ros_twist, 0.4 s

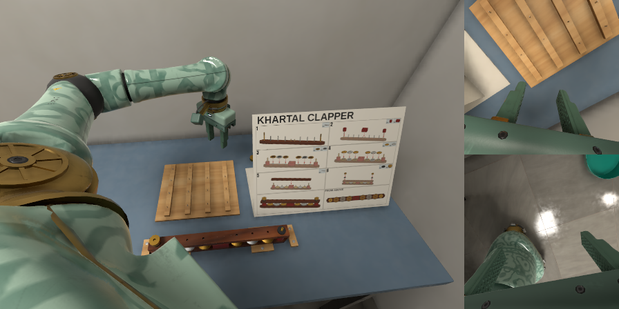R 47 -493 764, -1 0 -100, -72 -69 1, 110. L 444 425 960, -1 0 -100, -3 100 0, 46. Base. Head 43 46. Camera 117 55 1397, 51 48 -72, 68 -73 0

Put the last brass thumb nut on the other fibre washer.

right_twist: {linear: {x: 0.000, y: 0.000, z: 0.000}, angular: {x: 0.00, y: 0.00, z: 0.00}}
right_gripper: {position: 0.110}
left_twist: {linear: {x: 0.164, y: -0.048, z: -0.096}, angular: {x: -0.01, y: -0.01, z: 0.70}}
left_gripper: {position: 0.046}
cmd_vel: {linear: {x: 0.000, y: 0.000}, angular: {z: 0.000}}
head: {pan: 0.00, tilt: 0.00}
